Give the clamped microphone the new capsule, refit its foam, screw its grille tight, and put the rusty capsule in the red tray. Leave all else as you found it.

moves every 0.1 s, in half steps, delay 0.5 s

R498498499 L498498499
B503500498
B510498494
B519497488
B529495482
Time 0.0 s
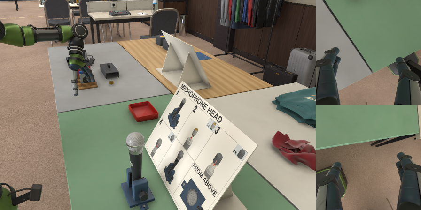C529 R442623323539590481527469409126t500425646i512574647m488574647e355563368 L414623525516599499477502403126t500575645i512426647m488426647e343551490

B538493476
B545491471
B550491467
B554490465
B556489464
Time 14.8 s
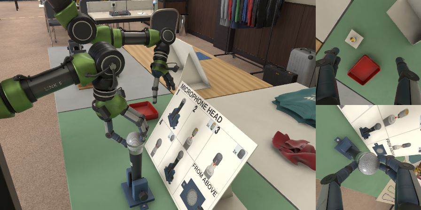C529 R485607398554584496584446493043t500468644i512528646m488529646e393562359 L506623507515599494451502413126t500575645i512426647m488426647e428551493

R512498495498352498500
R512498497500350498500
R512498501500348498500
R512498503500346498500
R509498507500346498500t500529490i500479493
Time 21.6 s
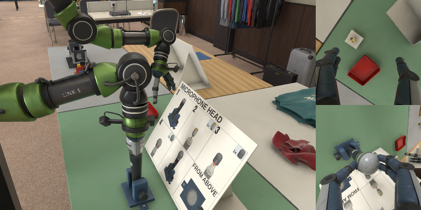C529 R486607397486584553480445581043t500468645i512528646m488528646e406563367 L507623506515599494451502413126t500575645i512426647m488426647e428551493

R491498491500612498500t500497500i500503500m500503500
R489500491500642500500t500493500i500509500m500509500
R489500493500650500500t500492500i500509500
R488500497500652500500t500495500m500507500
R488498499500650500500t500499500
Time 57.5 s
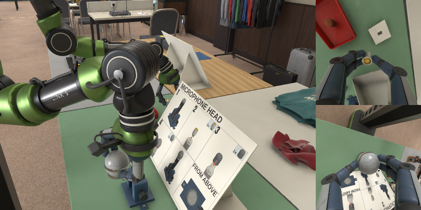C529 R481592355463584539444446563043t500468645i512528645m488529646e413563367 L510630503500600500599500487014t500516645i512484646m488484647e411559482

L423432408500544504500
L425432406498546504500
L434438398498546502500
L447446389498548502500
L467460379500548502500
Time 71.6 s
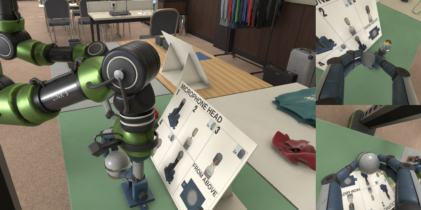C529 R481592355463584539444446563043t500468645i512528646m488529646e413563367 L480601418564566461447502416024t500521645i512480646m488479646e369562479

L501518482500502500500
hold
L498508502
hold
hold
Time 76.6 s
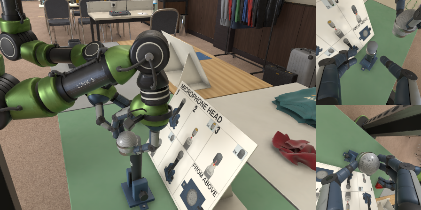C529 R484593380451584522424446537043t500468645i512528646m488529646e416563368 L476602410560569460443502418054t500536645i512465646m488465647e375563479

L462518573500486502500t500501500i500499500m500499500
R498498500 L472512552502490502500
Rt500529490i500480494 L484506529
hold
L496502504500498500500
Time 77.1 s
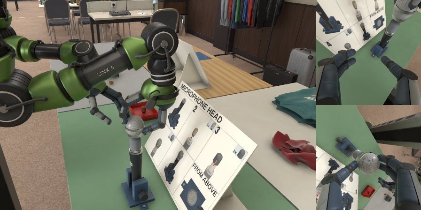C529 R487594398448585508416447514043t500468645i512528646m488529646e422563371 L465607433564570468455500411058t500538645i512463646m488463647e355558481

L498500502
hold
hold
hold
hold
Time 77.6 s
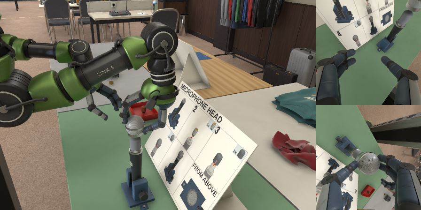C529 R487594398448585509416447513043t500468645i512529646m488529646e422562372 L461609442565571472459500409060t500539646i512462647m488463647e347556476

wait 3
R498514500500492500500
R498530500500484500500
R498546500
R498550498
R496546498
R496538498
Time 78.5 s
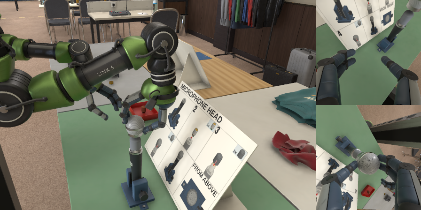C529 R487594398448585509416447513043t500468645i512529646m488529646e422563371 L461609442565571472460500408060t500539646i512462647m488463647e347556476

R498528500
R498522500
hold
R498506500
hold
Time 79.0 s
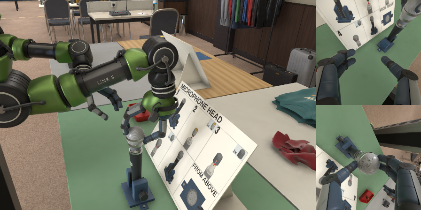C529 R487603398447585505416447507043t500468645i512529646m488529646e421563371 L461609442565571472460500408060t500539646i512462647m488463647e347556476

hold
hold
hold
hold
R496500494500548500500
R495500490500598500500
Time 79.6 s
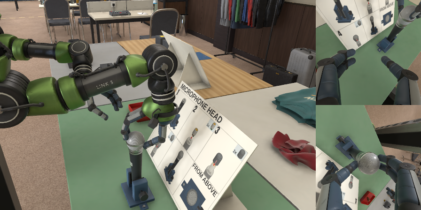C529 R487607398447585505416447508043t500469645i512529646m488529646e420563371 L461609442565571472460500408060t500539646i512462647m488463647e347556476

R491500487500638500500
R489500487500650500500
R487500491500652500500
R487500493498652502500
R486500497500652502500
R486502499500652502500
R486502501500648500500
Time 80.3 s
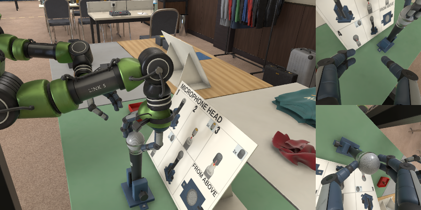C529 R487607397457585532432447550043t500469645i512529646m488529646e416563369 L461609442565571472460500408060t500539646i512462647m488463647e347556476

R488500503500646502500
R490500505500642502500
R491500507500640502500
R493500507500638500500
R497502510502638500500
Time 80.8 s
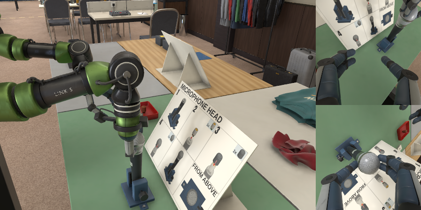C529 R485607397511584553516446583043t500469645i512529646m488530646e400563366 L461609442565571472460500408060t500539646i512462647m488463647e347556476

R499502510502640500500
R501502508502642500500
R503502508502644500500
R506502506502648500500
R507502507502650500500
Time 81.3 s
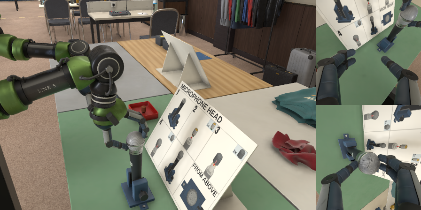C529 R484607398551585517580447529043t500469645i512529646m488530646e391561361 L461609442565571472460500408060t500539646i512462647m488463647e347556476

R510502503502652500500
R510502501502652498500
R512502497502652498500
R508502497500630498500t500516496i500488497m500488497
R504502496500584500500t500501500i500499500m500499500
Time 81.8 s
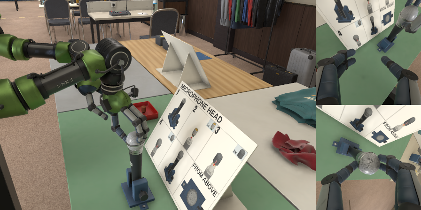C529 R485607399540584464564446445043t500469645i512529646m488529646e400563362 L461609442565571472460500408060t500539646i512462647m488463647e347556476

R498502496500516500500t500499500i500501500m500501500
R492502495500442500500t500497500i500502500m500502500
R486500495500388498500t500497500i500503500m500503500
R486500495500358498500t500494500i500508500m500508500
R486498495500350500500t500493500m500508500
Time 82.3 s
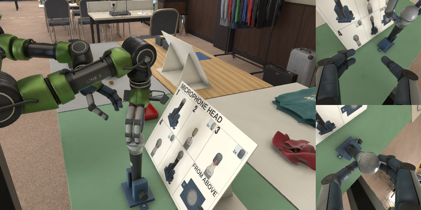C529 R486607399489585448483447417043t500469645i512529646m488530646e414563371 L461609442565571472460500408060t500539646i512462647m488463647e347556476

R489498493500348500500t500493501i500507501
R492498493500348500500t500497501
R495500492500352500500
R497500492500354500500
R499500492500358498500t500501500m500501501
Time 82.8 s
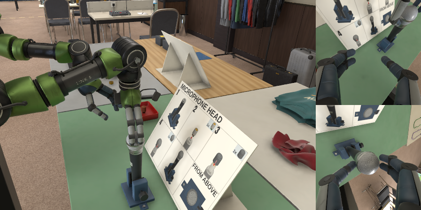C529 R485607398518584449528446420055t500462645i512535646m488535646e409563368 L461609442565571472460500408060t500539646i512462647m488463647e347556476

R499498492500360498500
R501498492498362498500
R503500492498362500500
R505500492498360500500
R506500494498356500500
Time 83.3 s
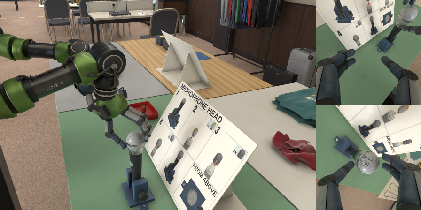C529 R485607398553584493583446489064t500458646i512540647m488539646e395562360 L461609442565571472460500408060t500539646i512462647m488463647e347556476

R508500497500354500500
R508500497498350500500
R508500499498350500500
R508498501498348498500
R506500502500348500500
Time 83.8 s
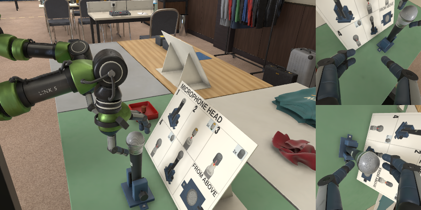C529 R485607397534584543553445565064t500458646i512540647m488540647e392562363 L461609442565571472460500408060t500539646i512462647m488463647e347556476

R506498504500348500500
R506498506500348500500
R503498508500352498500t500502500i500497500m500498500
R501498508500388498500t500511500i500489500m500489500
R500500504500438498500t500512500i500488500m500488500
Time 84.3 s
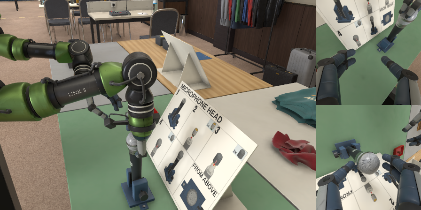C529 R486607397478584550466445576064t500458646i512540647m488540647e407563367 L461609442565571472460500408060t500539646i512462647m488463647e347556476

Rt500511500i500489500m500488500
R496498498500496500500t500505499i500496499m500496499
R496498498t500515495i500490497m500491497
Rt500526490i500482494m500483494
Rt500529489i500480494m500481494
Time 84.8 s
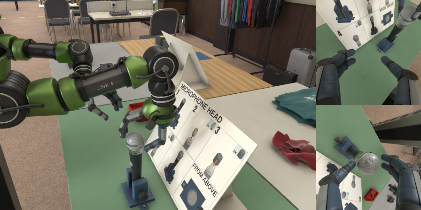C529 R487607398446584507417445511054t500464646i512535647m488536647e420563371 L461609442565571472460500408060t500539646i512462647m488463647e347556476

Rt500530489i500478494m500479494
Rt500529490
hold
hold
R496496496500550500500
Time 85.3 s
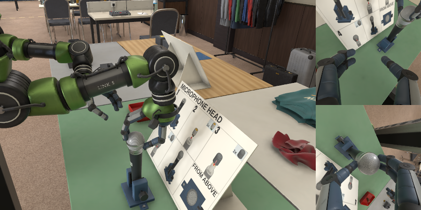C529 R487607398446584505416446508043t500468645i512529646m488529646e420563371 L461609442565571472460500408060t500539646i512462647m488463647e347556476

R495496492500598500500
R491498489500638500500
R489498489500650500500
R489498491500652500500
R486498495500652500500
R486498497500652500500
R486498499500652500500
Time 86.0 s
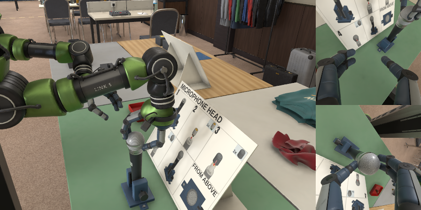C529 R487607398450584522423445534043t500469645i512529646m488529646e419563370 L461609442565571472460500408060t500539646i512462647m488463647e347555476

R488498501500650502500
R490496503500648502500
R492498505500644502500
R493498508500640500500
R495498508500638500500
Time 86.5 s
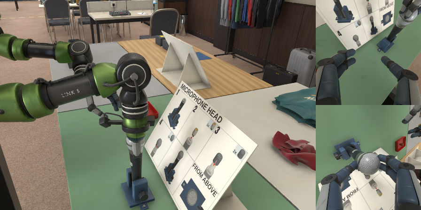C529 R486607397498584555497445584043t500469645i512529646m488529646e404563367 L461609442565571472460500408060t500539646i512462647m488463647e347555476

R497498508500638500500
R499498508502640500500
R501498508502642500500
R504498506502644500500
R506498506502648500500
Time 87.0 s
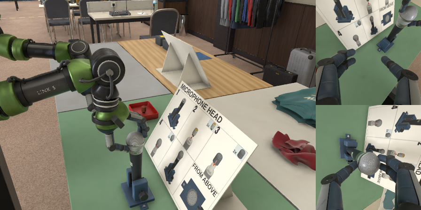C529 R485607398547584527572446543043t500469645i512529646m488529646e391561362 L461609442565571472460500408060t500539646i512462647m488463647e347556476

R508498505502650500500
R508498503500652500500
R510498501500652500500
R510498497500654498500
R508498497500632498500t500517496i500488497m500488497
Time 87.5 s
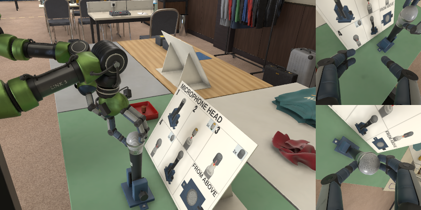C529 R485607399548584474574446460043t500469645i512529646m488529646e397562360 L461609442565571472460500408060t500539646i512462647m488463647e347556476

R504498494500584498500t500502500i500499500m500499500
R498498496500516498500t500499500i500501500m500501500
R492498495500442498500t500498500i500503500m500503500
R488500495500388500500t500497500i500504500m500504500
R486500495500358500500t500494500i500509500m500508500
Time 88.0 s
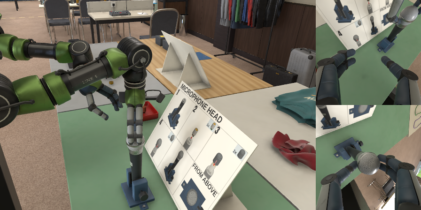C529 R486607399497584446497445416043t500469645i512528646m488529646e412563369 L461609442565571472460500408060t500539646i512462647m488463647e347556476

R489500493500348500500t500492500i500509500m500508500
R491500493500348500500t500493500
R493500491500350500500t500498500
R493500491500352500500
R495500492500354500500
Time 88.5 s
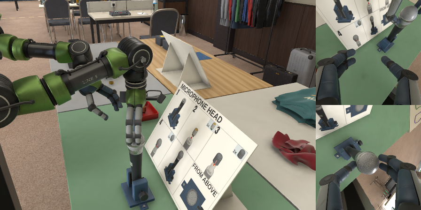C529 R485607399506584446510446417051t500464645i512532646m488532646e413563369 L461609442565571472460500408060t500539646i512462647m488463647e347555476

R497500492500358500500
R499500492500360500500
R501500492500362500500
R503498492498362500500
R505500492498360500500
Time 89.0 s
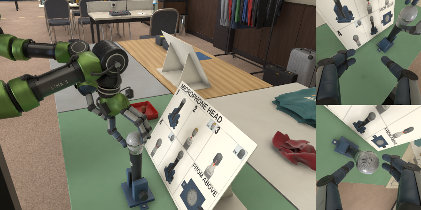C529 R485607398551584482579446471064t500458645i512540646m488539646e398562361 L461609442565571472460500408060t500539646i512462647m488463647e347556476

R506500494498356500500
R508500497500354500500
R508500497498350500500
R508500499500350498500
R508498501498348498500
